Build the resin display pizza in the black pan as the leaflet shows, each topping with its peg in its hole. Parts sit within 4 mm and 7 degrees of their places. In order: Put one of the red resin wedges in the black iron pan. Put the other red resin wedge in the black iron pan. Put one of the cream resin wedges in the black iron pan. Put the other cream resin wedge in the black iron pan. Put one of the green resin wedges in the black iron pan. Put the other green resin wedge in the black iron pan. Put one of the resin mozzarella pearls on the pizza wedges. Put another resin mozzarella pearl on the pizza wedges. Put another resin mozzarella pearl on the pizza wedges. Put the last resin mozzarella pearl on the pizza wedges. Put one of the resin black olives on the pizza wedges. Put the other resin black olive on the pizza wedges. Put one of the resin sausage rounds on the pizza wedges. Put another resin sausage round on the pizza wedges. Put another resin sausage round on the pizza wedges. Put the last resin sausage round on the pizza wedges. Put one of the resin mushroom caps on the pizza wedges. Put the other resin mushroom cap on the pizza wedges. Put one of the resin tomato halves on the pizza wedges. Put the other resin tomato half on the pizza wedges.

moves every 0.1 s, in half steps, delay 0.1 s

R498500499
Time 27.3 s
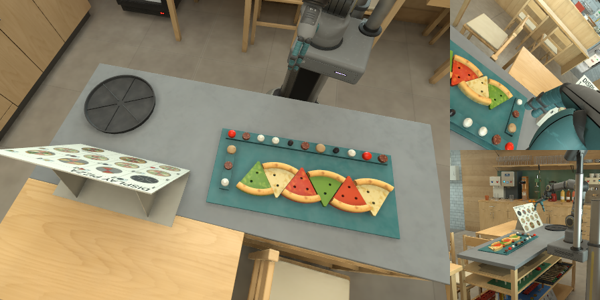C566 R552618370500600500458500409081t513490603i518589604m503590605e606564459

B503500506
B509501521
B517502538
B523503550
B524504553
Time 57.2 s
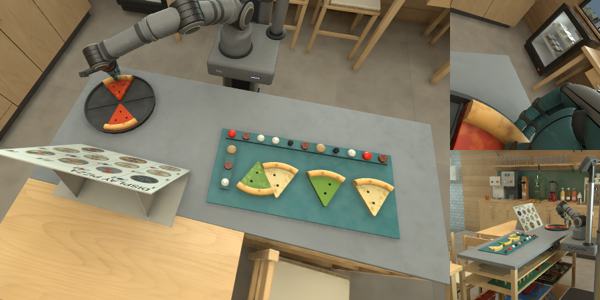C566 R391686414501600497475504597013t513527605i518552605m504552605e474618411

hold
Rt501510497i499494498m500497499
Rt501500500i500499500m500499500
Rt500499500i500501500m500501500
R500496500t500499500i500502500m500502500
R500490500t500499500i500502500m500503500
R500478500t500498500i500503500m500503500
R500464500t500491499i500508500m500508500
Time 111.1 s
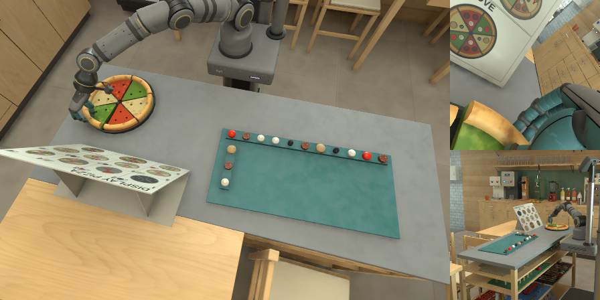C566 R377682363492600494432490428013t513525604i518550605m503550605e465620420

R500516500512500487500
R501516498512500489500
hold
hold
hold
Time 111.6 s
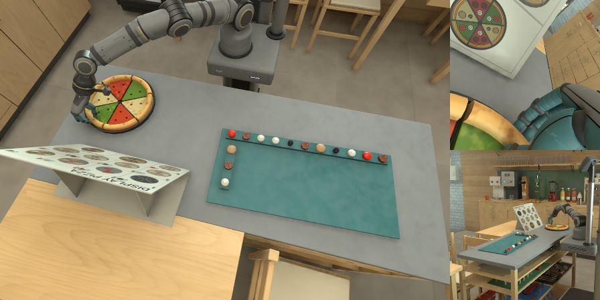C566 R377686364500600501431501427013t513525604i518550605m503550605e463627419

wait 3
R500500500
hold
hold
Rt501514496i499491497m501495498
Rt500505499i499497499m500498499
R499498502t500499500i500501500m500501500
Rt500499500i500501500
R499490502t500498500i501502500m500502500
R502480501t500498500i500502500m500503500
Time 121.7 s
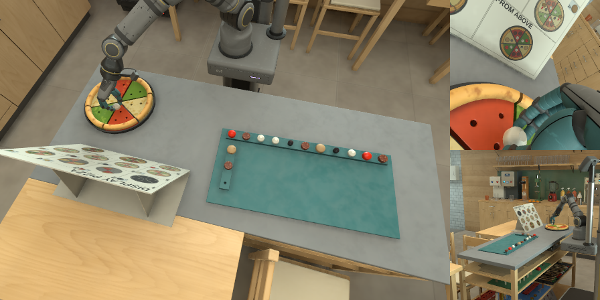C566 R401679374500600500431500428017t514523605i518554605m504552605e481598425

R501500498
hold
hold
R500512500
R500524500
R500530500
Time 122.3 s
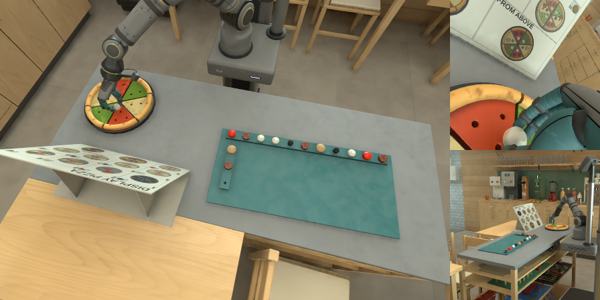C566 R402680373500600500431500428017t514523605i518554605m504552605e481598425

R500528500
R502524499
R500520500
R500512500
hold
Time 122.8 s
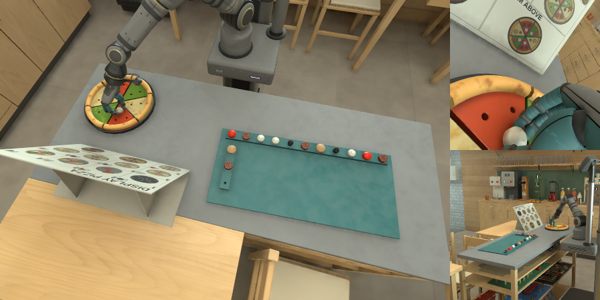C566 R402685373500600500431500428017t514523605i518554605m504552605e479600425

Rt501514496m500497499
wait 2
Rt500507499i499496499m500498500
R501498498t500499500i500499500m500499500
Ri500501500m500501500
Rt500498500i500501500m500502500
R500490500t500498500i500502500m500503500
R500480500t500498500i500503500m500503500
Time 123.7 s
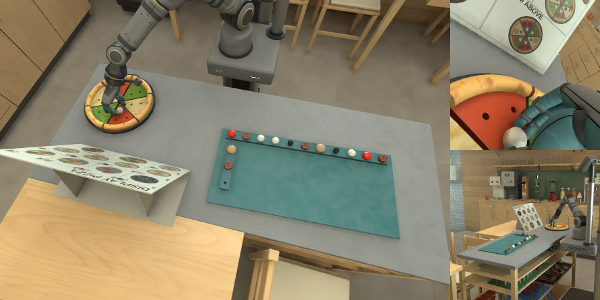C566 R402685373500600500431500428022t514521605i518555606m503554606e479600425

R500464500t500493500i500508500m500509500
R502452499t500493500i500509500m500510500
R524454495500498500500t499494500
R556462487500496500500
R591476481500492500500
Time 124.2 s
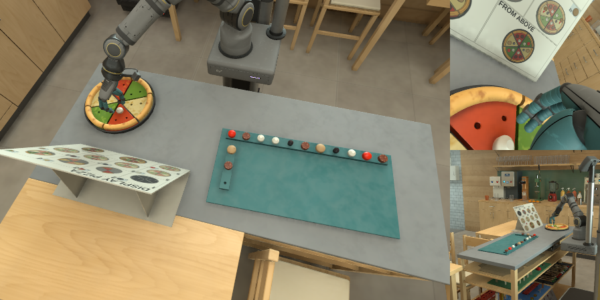C566 R405677373500600500431500427039t513513605i518565606m503565606e484596426

R620488474500490500500
R636496470501490498500
R642500468501490498500
R642500468501488498500
R642500468502488499500
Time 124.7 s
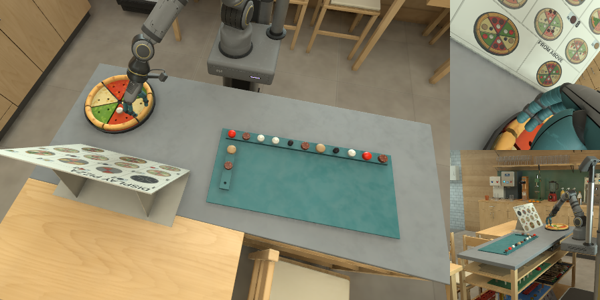C566 R432675366500600499437499423040t513513605i518565606m503565606e498588431

R642500468501488498500
R644500469501490498500
R642500468500490500500
R642500468500488500500
R645500467500488500500
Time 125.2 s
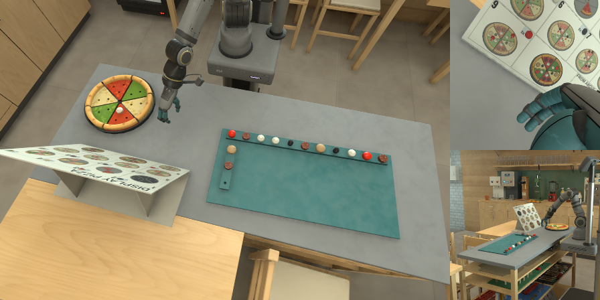C566 R458675360499600500442500418040t513513605i518565606m503565606e508584435

R645498467501488498500
R647498468501490498500e568502509
R644500469501490498500e573508507
R646500469500488500500e575512507
R645498467500488500500
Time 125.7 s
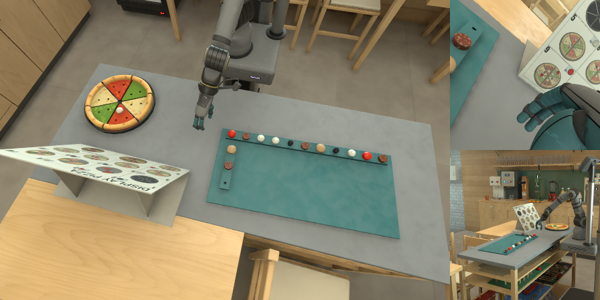C566 R488676353500600500449500414040t513513605i518565606m503565606e522584437

R645498467500488500500
R644500469500488500500
R644500471501488498500
R639502472501490498500
R620510474501490498500
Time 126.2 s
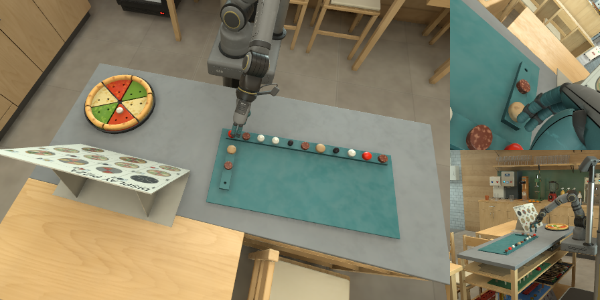C566 R518675346500600500456500410040t513513605i518565606m503565606e536588438

R593516479
R558514488
R529506494498498499500
R509502498
hold
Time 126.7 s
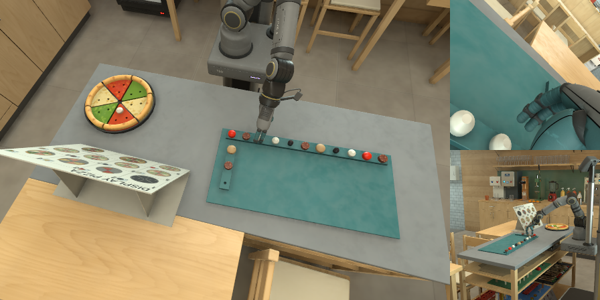C566 R534678343500600500459500409040t513513605i518565606m503565606e545593437

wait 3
R496498499
hold
R496498501
R496500501
hold
hold
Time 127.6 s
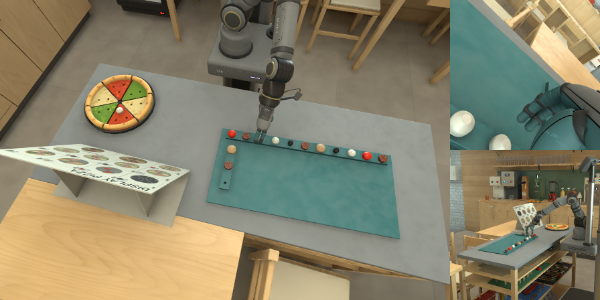C566 R533678343500600500460500409040t513513605i518565606m503565606e545592437

hold
R498514499t500507500i500494500m500494500
R498528499
R498536499t500507500m500494500
R498534499t500506500i500494500m500494500
R498528499t500505500i500494500m500494500
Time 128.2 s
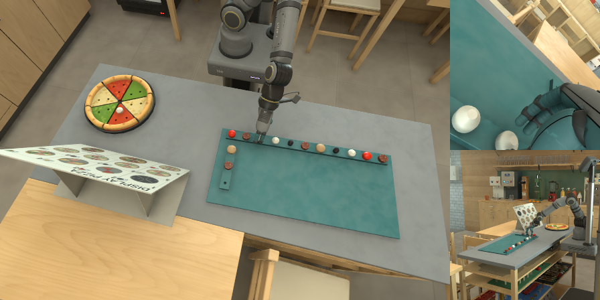C566 R533683343500600500460500409026t513520605i518559606m503558606e546594434

R498520499t500505500i500494500m500494500
Rt500503500i500494500m500494500
Rt500500499i500499500m500494500
Rt500505499i499496499m500498499
R498502499t501511497i499494498m500498498
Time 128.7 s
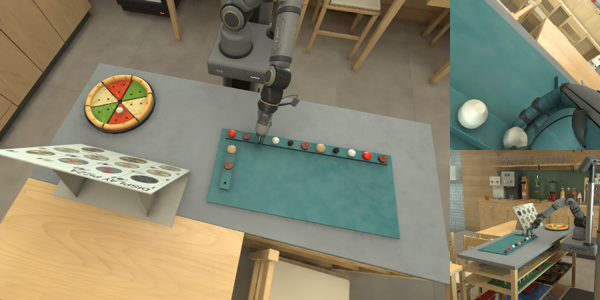C566 R533685343500600500460500409019t513521605i518554606m503552606e547595433

Rt501517496i499491497m500498498
Rm500497498
R496494499
R498482499m500496498
R492466500i500490497
R480450503
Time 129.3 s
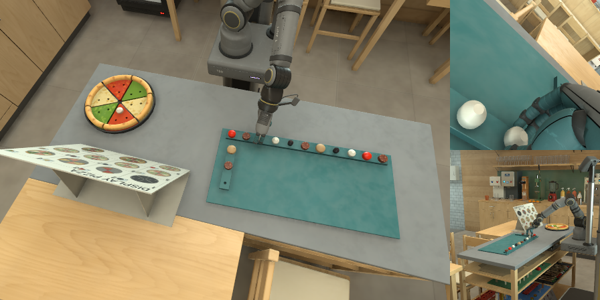C566 R533683343500600500459500409017t512524605i518554606m503553605e546594434

R454448509
R418458518
R387474524
R369486529
R363494529
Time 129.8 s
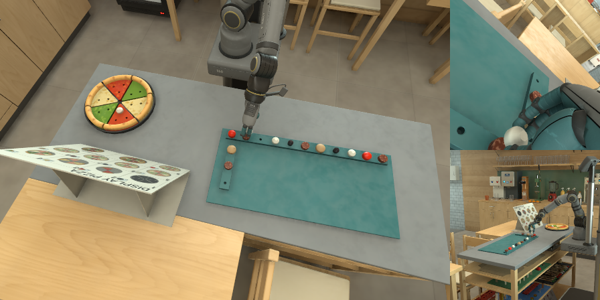C566 R520675346500600500460500409017t512524605i519554606m503553605e538589438

R360498530502500501500
R362500531
R362500531
R363500529
R361498528
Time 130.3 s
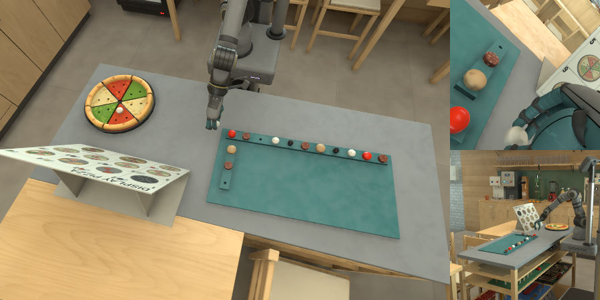C566 R491675353500600500460500408017t512524605i519554606m503553605e521584439

R361498528
R358498530
R358500532
R358500532
R360500532
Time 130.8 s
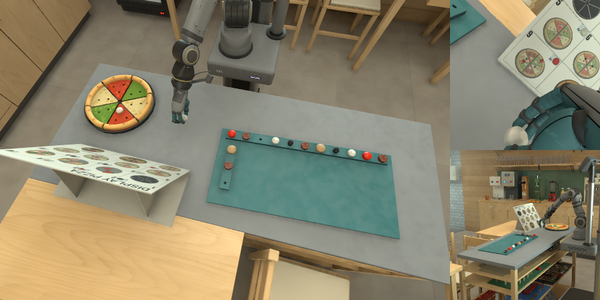C566 R460675360500600501460501408017t512524605i519554606m503553605e506584437

R360500530
R360500530e447522466
R360500530e444528463
R362498531
R362498531
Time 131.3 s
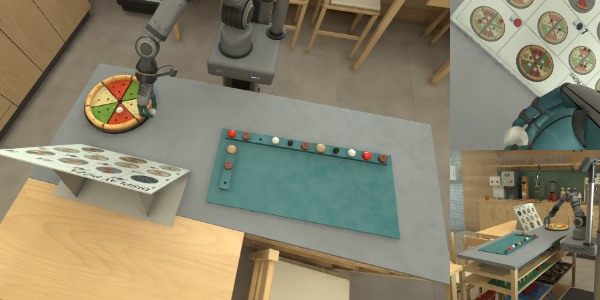C566 R434675365500600501460501408017t512524605i519554606m503553605e497588431

R362500531
R362500531
R364502531
R364504530
R380512528
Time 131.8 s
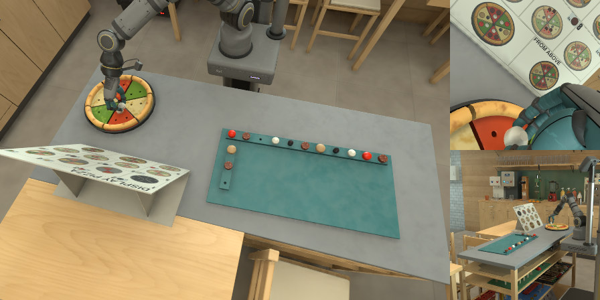C566 R406675372500600501460501408017t512524605i519554606m503553605e482597426

R402524522
R433526514
R465518506
hold
Rt503514496m501496500
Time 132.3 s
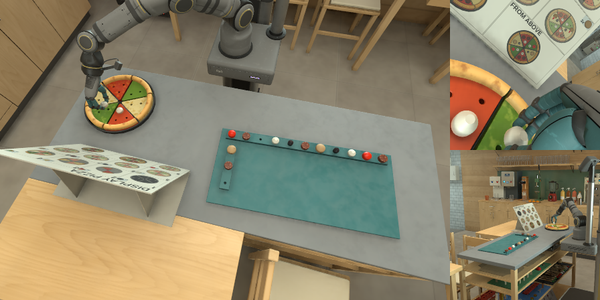C566 R389679376500600500460500408017t512524605i519554606m503553605e468610425

hold
hold
hold
hold
hold
R502498499
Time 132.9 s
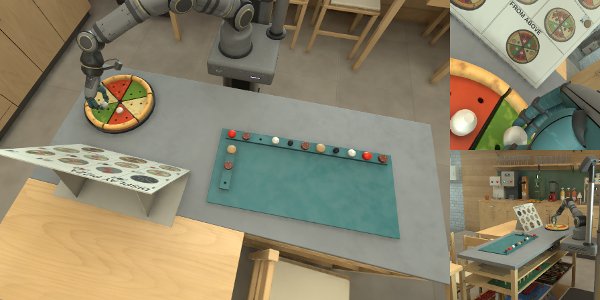C566 R389679376500600500460500409017t514524605i519554606m504553606e468610425

hold
hold
hold
R499512502
R499522502
R499530502
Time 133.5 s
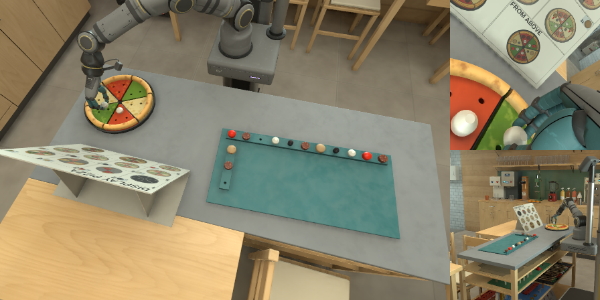C566 R389680376500600500460500409017t514524605i519554606m504553606e468610425

R499528502
R499524502
R500520500498500499500t500514496m500496498
hold
hold
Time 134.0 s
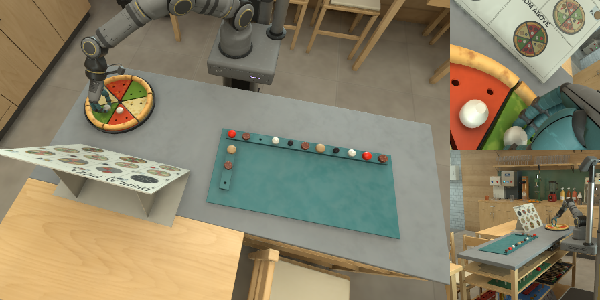C566 R389685376500600500460500408017t513524605i519554606m504553606e467612425

R500502500500500500500
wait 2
R500500500t501507498i499495498m500498499
R500498500t500499500i500499500m500499500
Ri500501500m500501500
R500496500t500499500i500502500m500502500
R500488500t500499500i500502500m500503500
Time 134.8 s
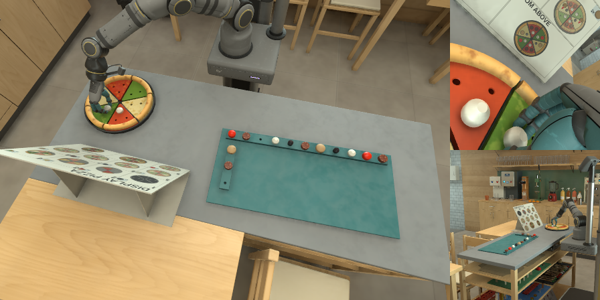C566 R389685376500600500460500408020t513522605i519555606m503554606e467612425

R500478500t500498500i500503500m500503500
R501464498t500493500i500508500m500509500
R505454497t500491500i500509500m500510500
R527454493500496500500t500493500i499507500
R555462489500494500500e544454498
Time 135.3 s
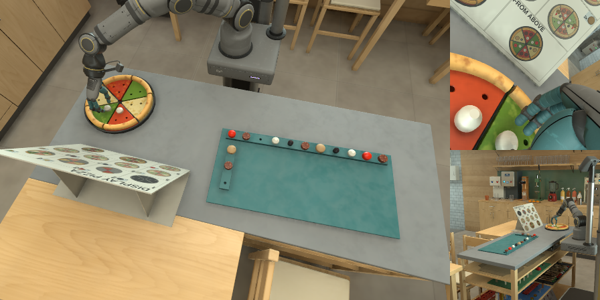C566 R389680376500600500460500408033t512516605i519562606m503562606e468610425

R591476481500490500500
R615488477500488500500
R633496474501484498500
R639498472501484498500
R641498472502484499500
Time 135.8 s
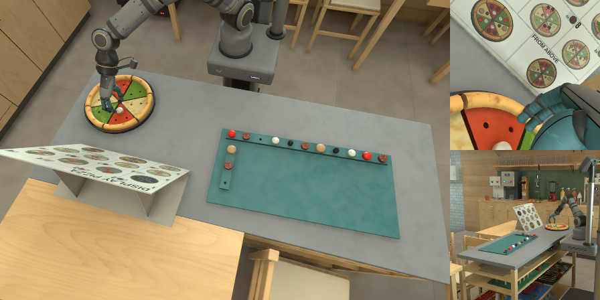C566 R407675372500600499466499406040t512513605i518566606m503566606e480598426

R642500470502484499500
R639500472502484499500
R639500472501484498500
R639500472500484500500
R639500472500484500500
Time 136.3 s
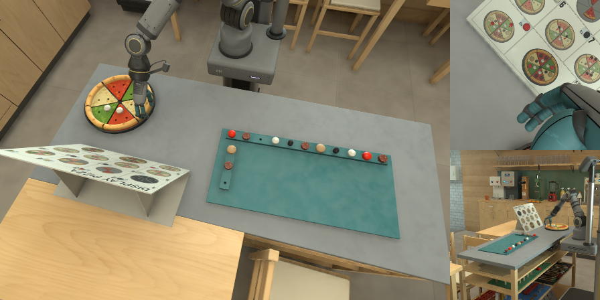C566 R436675366500600500477500403040t512513605i518566606m503566606e494589432

R639500472500482500500
R639500472501482498500
R637500471501484498500
R637500471501484498500
R637500471501484498500
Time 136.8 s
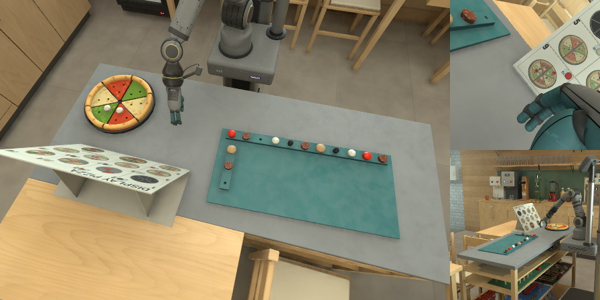C566 R465675360500600500488500401040t512513605i518566606m503566606e503584438

R639500472500484500500
R639498472500484500500
R639498472500484500500
R637498471501484498500
R637498471501484498500
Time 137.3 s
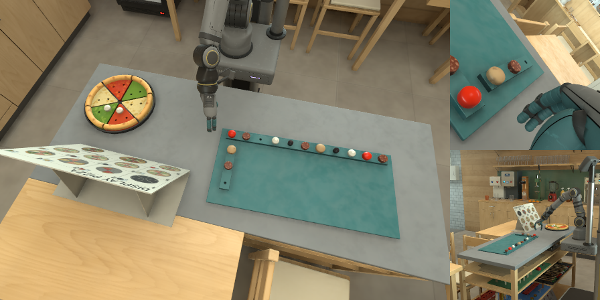C566 R494676353499600500500500400040t512513605i518566606m503566606e509583440

R639500472500484500500
R639498472498484499500
R639498472498484499500
R639498472501484498500
R639500472501484498500
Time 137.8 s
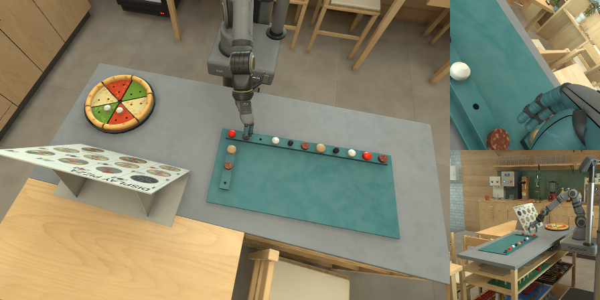C566 R526675346499600500513500401040t512513605i518566606m503566606e517584436

R639500472501484498500
R639498472498484499500e564522473
R639498474498484499500
R639498474498484499500
R637500473500484500500
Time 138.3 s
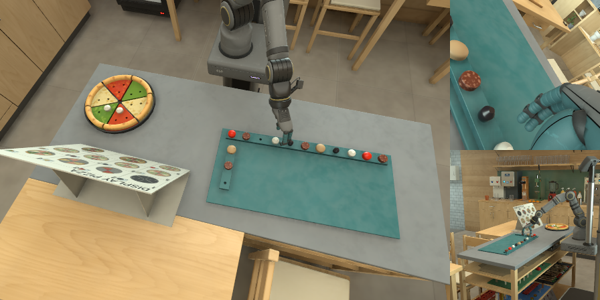C566 R555675340500600500524500403040t512513605i518566606m503566606e530589429

R637500471500484500500
R637500471501484498500
R639500474499484498500
R637500473499484498500
R637500473498484499500
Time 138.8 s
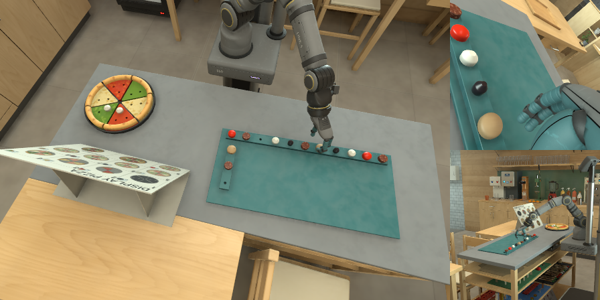C566 R584676334499600501535501406040t512513605i518566606m503566606e543599422

R633502474498486499500
R613508476498488499500
R589514482499490498500
R553512488
R526506495499496498500
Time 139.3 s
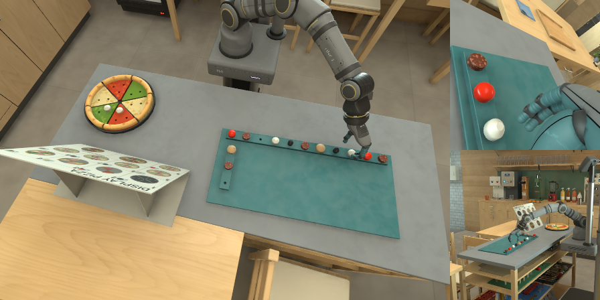C566 R607677329499600500543501410040t512513605i518566606m503566606e552612416

hold
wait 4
R496498499
hold
R496498499
hold
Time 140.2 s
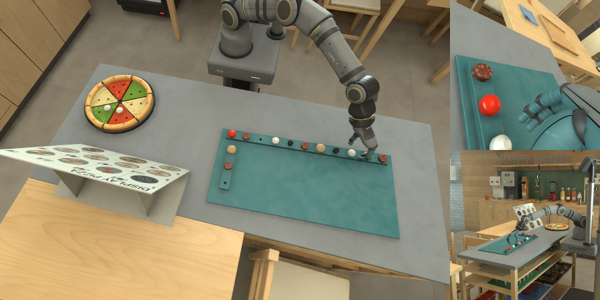C566 R610678328500600500544500410040t512513605i518566606m503566606e553615414

hold
R496512499t500507500i500494500m500494500
R496526499
R496534499t500507499i500493499m500494499
R498534501t500506499i500493499m500494499
R498526501t500505500i500494500m500494500
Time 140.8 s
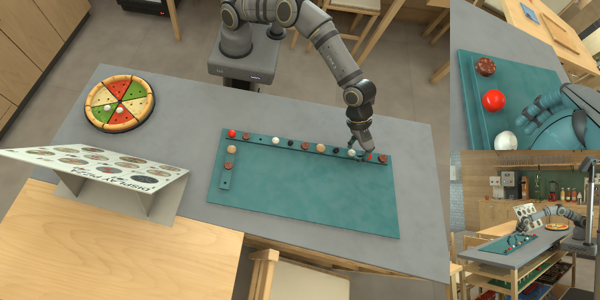C566 R610682328500600500544500410026t513520604i518558605m503559605e553616414

R499518502m500495500
R498510499t500503500m500495500
Rt500498500i500501500m500495500
R498502499m500495500
R498500499502500501500t501505499i500495499m500500499
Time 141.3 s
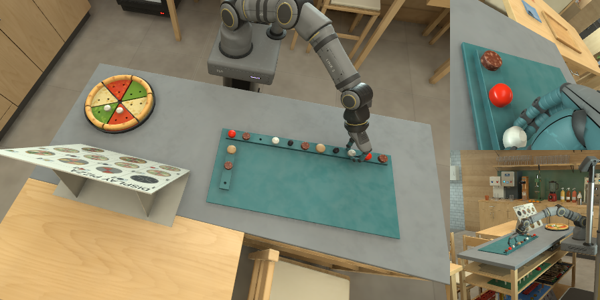C566 R610685328500600500544500410021t512521605i518556606m503553606e553617413

Rt501512497i500492498m500500499
hold
Rm500499499
R498492499t501510498i499493498m500498499
R498480499i499492498
